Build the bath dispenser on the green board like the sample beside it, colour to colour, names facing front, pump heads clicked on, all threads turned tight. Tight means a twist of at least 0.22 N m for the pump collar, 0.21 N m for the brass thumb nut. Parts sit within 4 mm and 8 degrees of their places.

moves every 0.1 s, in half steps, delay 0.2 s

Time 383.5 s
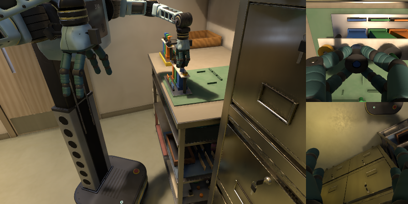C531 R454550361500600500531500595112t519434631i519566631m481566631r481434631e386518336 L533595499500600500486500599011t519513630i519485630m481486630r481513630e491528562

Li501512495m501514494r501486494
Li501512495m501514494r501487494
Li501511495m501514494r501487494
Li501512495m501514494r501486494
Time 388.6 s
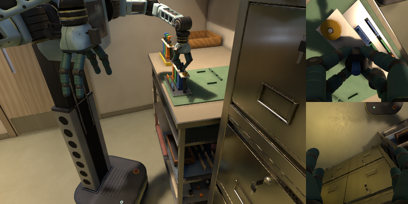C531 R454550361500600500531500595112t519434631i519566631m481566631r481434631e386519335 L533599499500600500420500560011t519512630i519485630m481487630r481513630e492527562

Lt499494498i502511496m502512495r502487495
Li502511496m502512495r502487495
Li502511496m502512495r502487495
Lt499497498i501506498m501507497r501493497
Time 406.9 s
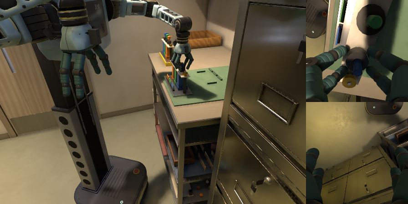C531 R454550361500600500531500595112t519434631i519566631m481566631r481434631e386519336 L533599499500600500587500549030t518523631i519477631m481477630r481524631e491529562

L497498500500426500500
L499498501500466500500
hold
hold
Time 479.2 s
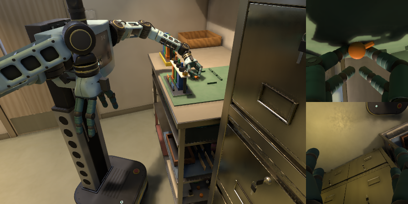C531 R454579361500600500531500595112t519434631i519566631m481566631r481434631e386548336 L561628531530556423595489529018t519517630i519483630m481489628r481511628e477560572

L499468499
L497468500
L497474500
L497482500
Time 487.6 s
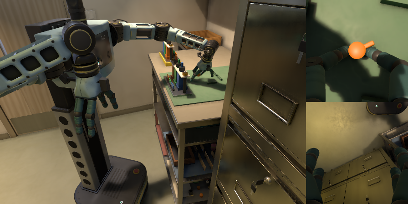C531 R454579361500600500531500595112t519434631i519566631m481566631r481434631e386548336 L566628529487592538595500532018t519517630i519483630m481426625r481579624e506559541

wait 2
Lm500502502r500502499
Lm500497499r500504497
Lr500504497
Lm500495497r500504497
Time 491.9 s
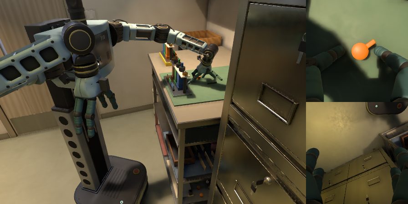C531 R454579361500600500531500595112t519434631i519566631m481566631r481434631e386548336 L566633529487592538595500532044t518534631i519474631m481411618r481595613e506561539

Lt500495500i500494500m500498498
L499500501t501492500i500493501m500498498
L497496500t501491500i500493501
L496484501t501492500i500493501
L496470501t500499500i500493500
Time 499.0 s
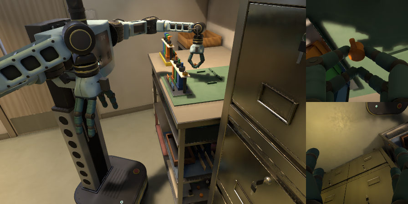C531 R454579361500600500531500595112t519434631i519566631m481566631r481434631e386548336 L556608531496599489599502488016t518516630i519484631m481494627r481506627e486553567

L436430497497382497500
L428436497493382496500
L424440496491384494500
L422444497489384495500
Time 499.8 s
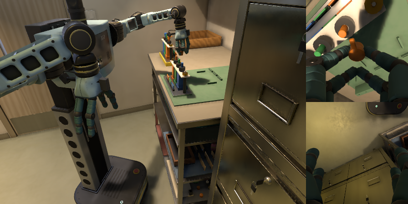C531 R454579361500600500531500595112t519434631i519566631m481566631r481434631e386548336 L538587530516598492542501591016t518516630i519484631m481494627r481506627e468549578

L486510500494480500500
L494508500
hold
hold
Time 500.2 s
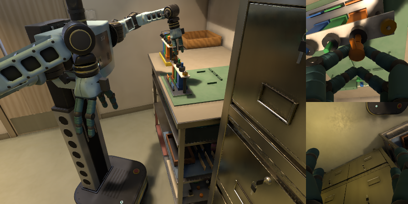C531 R454579361500600500531500595112t519434631i519566631m481566631r481434631e387548335 L532587529520598492514505599016t518516630i519484631m481494627r481506627e462549579

hold
L497500500504500501500
L497500500507500501500
L497502500
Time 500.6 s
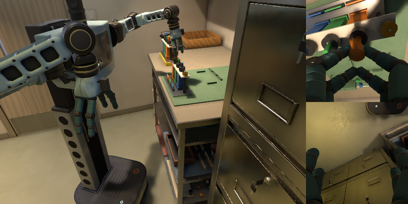C531 R454579361500600500531500595112t519434631i519566631m481566631r481434631e387548335 L532587529520598492513506599016t518516630i519484631m481494627r481506627e462549580

L499504499504500499500
L497506500
L497508500
L497508500
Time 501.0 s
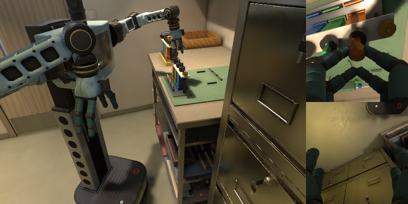C531 R454579361500600500531500595112t519434631i519566631m481566631r481434631e387548335 L532588529519598495513503599016t518516630i519484631m481494627r481506627e463549579

L497508500
L499508501
L499510501
L499510501
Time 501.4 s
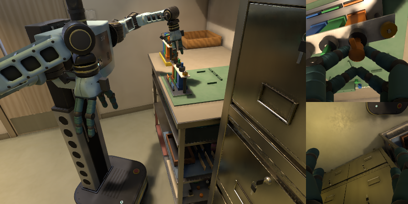C531 R454579361500600500531500595112t519434631i519566631m481566631r481434631e387548335 L532589529520598495513502599015t518515630i519484631m481494627r481506627e462549579

hold
hold
hold
L500504500
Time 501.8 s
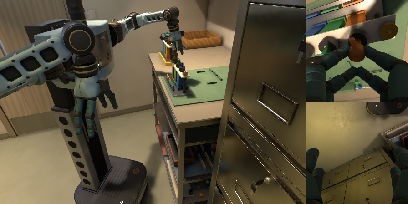C531 R454579361500600500531500595112t519434631i519566631m481566631r481434631e387548335 L532590529520598495513502599015t518515630i519484631m481494627r481506627e462549579

L500500500
hold
hold
hold
hold
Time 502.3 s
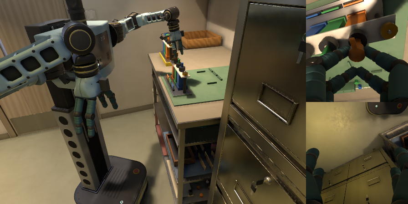C531 R454579361500600500531500595112t519434631i519566631m481566631r481434631e387548335 L532589529520598495513502599015t518515630i519484631m481494627r481506627e462549579

L499504501t500482493i500529485m500515492r500485492
L499508501t500481492i500530484m500516491r500484491
L499510501i500531484r500483491
L499512501
L499514501
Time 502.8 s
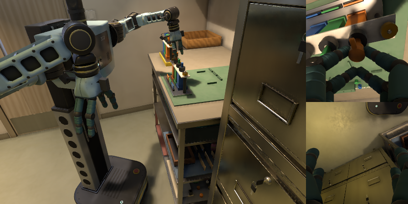C531 R454579361500600500531500595112t519434631i519566631m481566631r481434631e387548335 L532590529520598495513502599015t518515630i519484631m481495627r481506627e462549579

hold
hold
hold
L501508501
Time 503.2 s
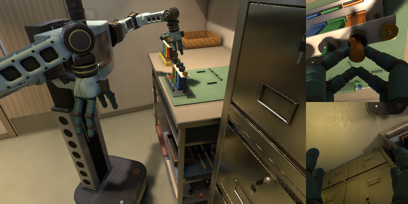C531 R454579361500600500531500595112t519434631i519566631m481566631r481434631e387548335 L531590529520598495513502599014t518515630i519485631m481495627r481505627e462549579

L501506501
L501502501
hold
L499500501
L499502501
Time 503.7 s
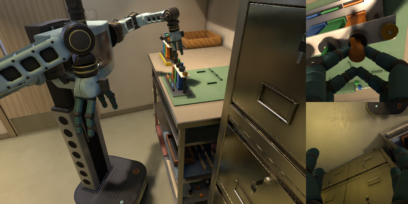C531 R454579361500600500531500595112t519434631i519566631m481566631r481434631e387548335 L532590529519598495513502599015t518515630i519484631m481495627r481505627e462549579

hold
hold
L499500501
hold
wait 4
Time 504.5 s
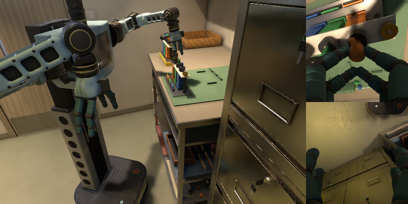C531 R454579361500600500531500595112t519434631i519566631m481566631r481434631e387548335 L532590529520598495513502599015t518515630i519484631m481495627r481505627e462549579

L499500501m500515491r500484491
Li500531483m500516490r500485490
Lt500487495i500522490m500510494r500490494
Lt500496499i500507498m500502499r500499499
Lt500501500i500499500m500496500r500504500
Lt500503500i500497500m500494500r500506500
Lt500505500i500495500m500491501r500509501
Lt500519500i500482499m500477503r500523503
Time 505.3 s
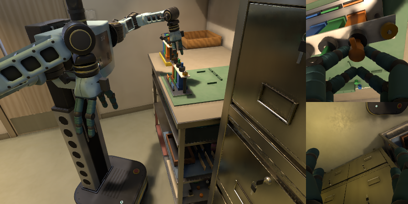C531 R454579361500600500531500595112t519434631i519566631m481566631r481434631e387548335 L532590529520598495513502599017t518516631i519483631m481493627r481507627e462549579

Lt500525501i500475500m500469504r500530504
L497498500t500520500i500480500m500473503r500527503
Lt500510500
Lm500492500
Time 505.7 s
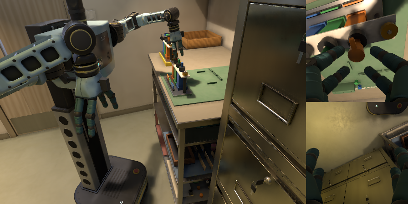C531 R454579361500600500531500595112t519434631i519566631m481566631r481434631e387548335 L532590530520598495513502599055t518536631i519465631m481470631r481530631e462549579

hold
hold
hold
L497500500
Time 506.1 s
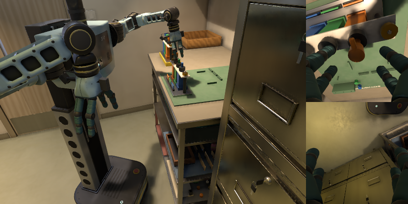C531 R454579361500600500531500595112t519434631i519566631m481566631r481434631e387548335 L532590529520598495513502599068t518542631i519458631m481458631r481542631e462549579

L497502500
hold
L500498500
L499486501
L499474501500502500500
L497458500503510500500
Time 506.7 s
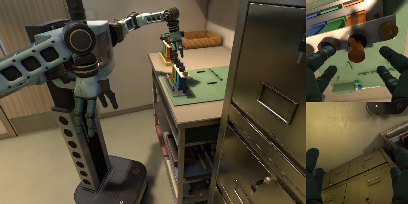C531 R454579361500600500531500595112t519434631i519566631m481566631r481434631e387548335 L532590529520598495513502599068t518542631i519458631m481458631r481542631e462549579

L494452500506524503500
L494460500511548505500
L493478502514572508500
L490498502517592511500
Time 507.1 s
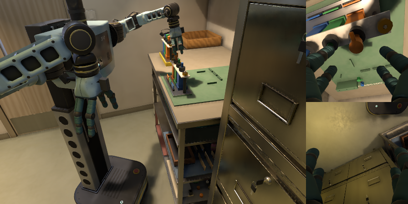C531 R454579361500600500531500595112t519434631i519566631m481566631r481434631e387548335 L531583530518598496524500597068t518542631i519458631m481458631r481542631e464549579

L487514502517606511500
L487522502516612512500
L487526502514612514500
L490532502512604514500
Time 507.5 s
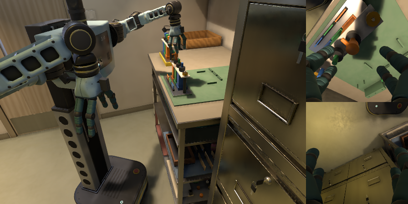C531 R454579361500600500531500595112t519434631i519566631m481566631r481434631e387548335 L530583530511599497566495575068t518542631i519458631m481458631r481542631e466549578

L490540502507588513500
L493556502504564510500
L493570502503540506500
L496578501
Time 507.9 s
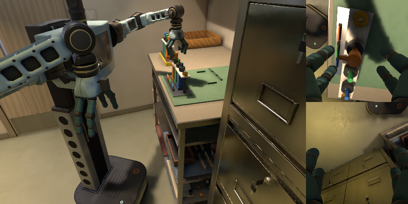C531 R454579361500600500531500595112t519434631i519566631m481566631r481434631e386548335 L529589530502600499596499527068t518542631i519458631m481458631r481542631e469549577

L497574500
L497560500
L497542500499500499500
hold
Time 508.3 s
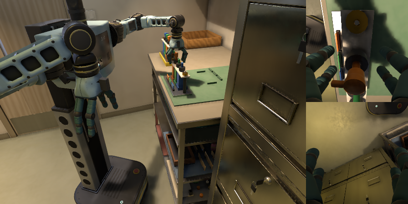C531 R454579361500600500531500595112t519434631i519566631m481566631r481434631e386548335 L528603530500600500599500514068t518542631i519458631m481458631r481542631e468550577

hold
hold
L499500501
hold
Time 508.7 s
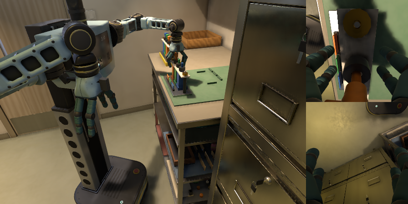C531 R454579361500600500531500595112t519434631i519566631m481566631r481434631e386548335 L528606530500600500599500514068t518542631i519458631m481458631r481542631e468550578

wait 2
L496506499
L496512499
L496516499
L496514499
L497514500
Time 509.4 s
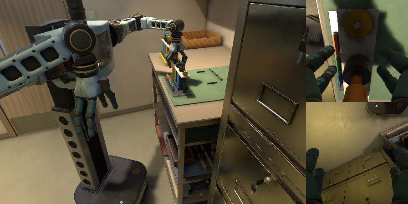C531 R454579361500600500531500595112t519434631i519566631m481566631r481434631e386548335 L528607530500600500599500514068t518542631i519458631m481458631r481542631e468550578

L497514500
L497514500
L497516500
L499520501
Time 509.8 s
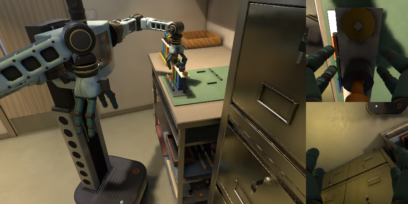C531 R454579361500600500531500595112t519434631i519566631m481566631r481434631e386548335 L528609530500600500599500514068t518542631i519458631m481458631r481542631e468550578

L499524501
L500528503
L500530503
L500526503
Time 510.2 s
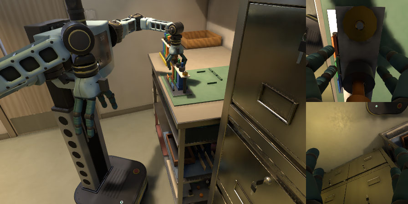C531 R454579361500600500531500595112t519434631i519566631m481566631r481434631e387548335 L527610530501600499599500514068t518542631i519458631m481458631r481542631e468551578

hold
hold
hold
L500512503t500488500i500512500m500512500r500488500
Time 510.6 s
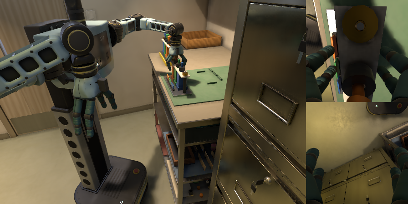C531 R454579361500600500531500595112t519434631i519566631m481566631r481434631e387548335 L527611530501600499599500514068t518542631i519458631m481458631r481542631e468551578

L500496503
L500466503t500488500i500512500m500512500r500488500
L500430503t500499500i500504500m500504500r500496500
L499398501t500493498i500509498m500509498r500491498
L496382499t500486497i500520495m500520495r500480495
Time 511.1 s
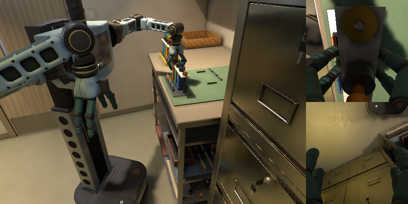C531 R454579361500600500531500595112t519434631i519566631m481566631r481434631e387549335 L528610530500600499599500514047t518532631i519468631m481468631r481532631e468551578

L496378499t500478493i500531489m500531489r500469489
L497382500t500480494i500529489m500529489r500471489
L499402501t500507503i500491504m500490504r500510504
L500426500i500481507r500519507
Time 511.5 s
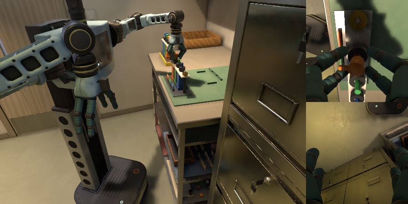C531 R454579361500600500531500595112t519434631i519566631m481566631r481434631e386548335 L528592530501600499599499514018t518518628i519484628m481485627r481515628e468549577

L497456500
hold
hold
Lm500499500
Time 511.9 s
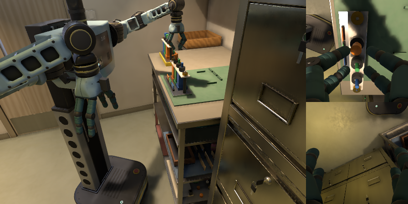C531 R454579361500600500531500595112t519434631i519566631m481566631r481434631e387548335 L528578530500600499599500514028t518524631i519479630m481478631r481521630e472549576

hold
hold
B500501498
B498504491
B496509481
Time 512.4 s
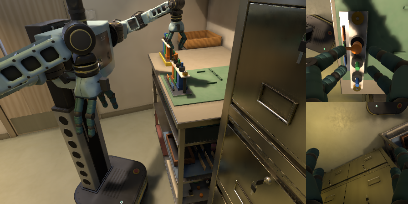C531 R454579361500600500531500595112t519434631i519566631m481566631r481434631e386548335 L528578530500600500599500514033t518525631i519476631m481475631r481525631e472549576

B494514470
B493519461
B492523452
L500500503 B491527443
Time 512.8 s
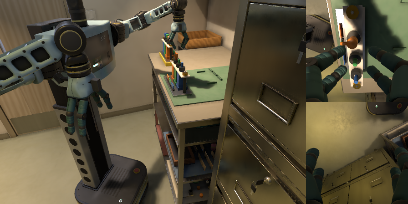C531 R447579362500600500537500593112t519434631i519566631m481566631r481434631e380548340 L531577526500600500600500508033t518525631i519476631m481475631r481525631e477549576

B489530435
B488534428
B487537423
B487539419
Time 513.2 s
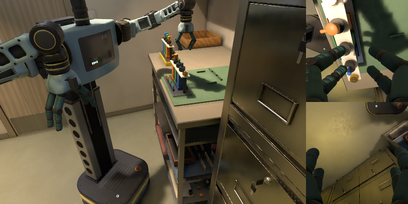C531 R431579369500600500552500585112t519434631i519566631m481566631r481434631e362548357 L540578517500600500600500492033t518525631i519476631m481475631r481525631e494549575

B487540416
B487541414
B487541414
B487540415
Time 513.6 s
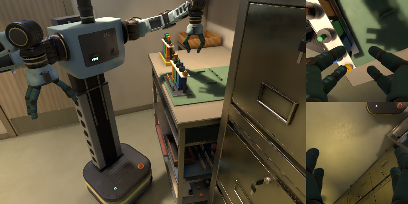C531 R406579386500600500572500569112t519434631i519566631m481566631r481434631e335548395 L551577500500600500594500466033t518525631i519476631m481475631r481525631e524549567

B487539417
B487538420
B487536425
B488533431
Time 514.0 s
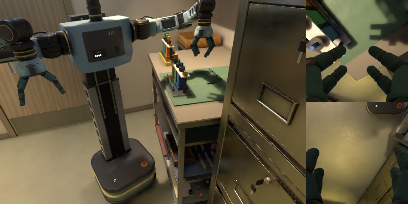C531 R391579403500600500585500552112t519434631i519566631m481566631r481434631e324548423 L556578484500600500585500447033t518525631i519476631m481475631r481525631e541549557

B490529438
B491525446
B492521454
B493517464
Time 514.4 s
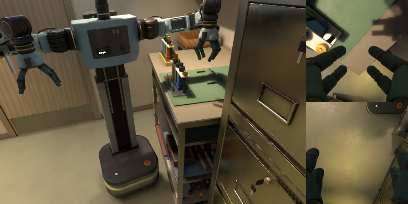C531 R380579422500600500594500535112t519434631i519566631m481566631r481434631e318548455 L558578470500600500573500432033t518525631i519476631m481475631r481525631e557549543

B496513474
B497508485
hold
hold
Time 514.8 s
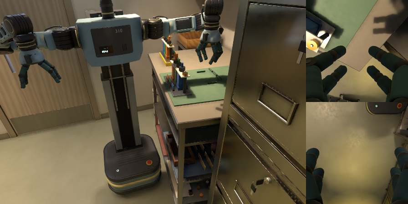C531 R376579432500600500597500526112t519434631i519566631m481566631r481434631e317548474 L558578462500600500566500425033t518525631i519476631m481475631r481525631e566549533

hold
hold
hold
hold
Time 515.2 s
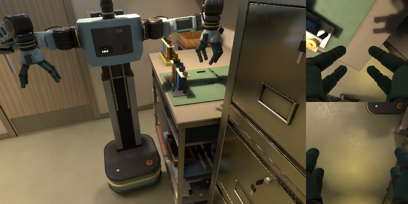C531 R376579431500600500597500526112t519434631i519566631m481566631r481434631e317548474 L557578462500600500566500425033t518525631i519476631m481475631r481525631e566549534

L512504511500488500500
L524512521501472499500
L549524542501444499500
L570534560500420497500
